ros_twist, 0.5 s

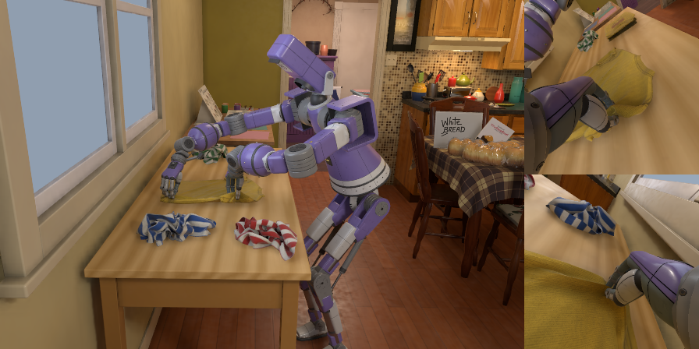R 671 -137 827, 9 10 -99, 66 74 13, 0, tips 17 43 122, 21 56 124, 4 56 124, -12 53 122. L 434 -22 836, -1 -1 -100, 14 99 -1, 3, tips 16 -40 122, 21 -57 125, 4 -58 125, -13 -55 122. Base. Camera 959 1540 1450, -36 -88 -30, -93 37 2

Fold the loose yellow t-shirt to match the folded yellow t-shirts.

right_twist: {linear: {x: -0.015, y: -0.047, z: 0.034}, angular: {x: 0.28, y: -0.24, z: 0.09}}
right_gripper: {position: 0.000}
right_thumb: {thumb_x: -0.001, thumb_y: 0.002, thumb_z: 0.000}
right_index: {index_x: -0.001, index_y: -0.002, index_z: 0.000}
right_middle: {middle_x: 0.000, middle_y: 0.000, middle_z: 0.000}
right_ring: {ring_x: 0.000, ring_y: 0.000, ring_z: 0.000}
left_twist: {linear: {x: -0.026, y: -0.072, z: 0.046}, angular: {x: 0.23, y: -0.04, z: -0.07}}
left_gripper: {position: 0.000}
left_thumb: {thumb_x: 0.000, thumb_y: 0.000, thumb_z: 0.000}
left_index: {index_x: 0.000, index_y: 0.000, index_z: 0.000}
left_middle: {middle_x: 0.000, middle_y: 0.000, middle_z: 0.000}
left_ring: {ring_x: 0.000, ring_y: 0.000, ring_z: 0.000}
cmd_vel: {linear: {x: 0.000, y: 0.000}, angular: {z: 0.000}}
